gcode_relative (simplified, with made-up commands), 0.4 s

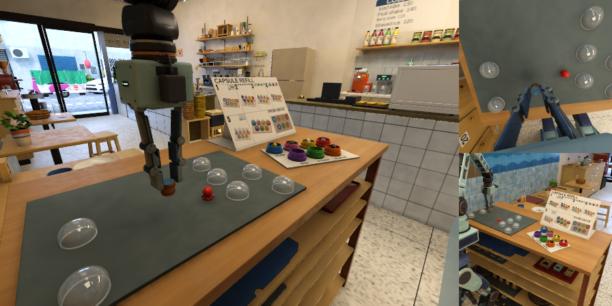R 458 161 108, 1 0 -100, 11 -99 0, 26. Base. Camera 135 304 272, 69 -63 -35, -67 -74 1

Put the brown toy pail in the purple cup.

G91 G1 X2.9 Y-96.9 Z0.6 A0.2 B-0.2 C-7.2 S21.8
